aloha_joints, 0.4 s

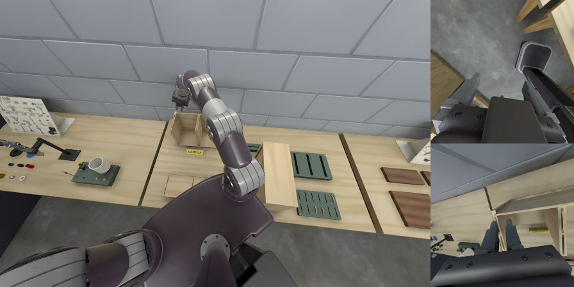R joints 8 59 12 54 20 41 -157, 657 -217 1059, 28 19 -94, -64 -69 -33, 19. L joints 81 8 36 118 0 18 -81, 104 463 1080, 0 0 -100, 1 -100 0, 94. Torso joints 878. Base. Head -34 60. Camera -3 -36 1737, 41 -28 -87, -57 -82 0
[1.418, 0.145, 0.621, 2.054, 0.008, 0.321, -1.420, 1.00, 0.131, 1.034, 0.214, 0.947, 0.347, 0.712, -2.746, 0.20, 0.878, 0.000, 0.000, 0.000, -0.601, 1.050]

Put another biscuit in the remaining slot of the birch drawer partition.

[1.416, 0.147, 0.622, 2.052, 0.007, 0.319, -1.416, 1.00, 0.260, 0.659, 0.443, 1.388, 0.494, 0.534, -2.700, 0.20, 0.879, 0.000, 0.000, 0.000, -0.601, 1.049]
